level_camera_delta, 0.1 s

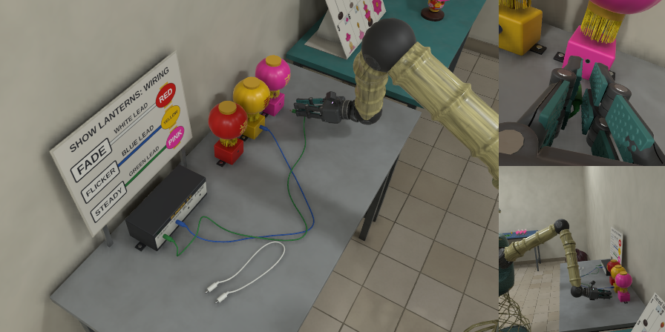R 186 1087 1232, -87 29 40, 41 0 91, 12. Base. Camera 1142, 1 75 66, 100 -1 0

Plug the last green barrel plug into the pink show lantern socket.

R509492474500518500494
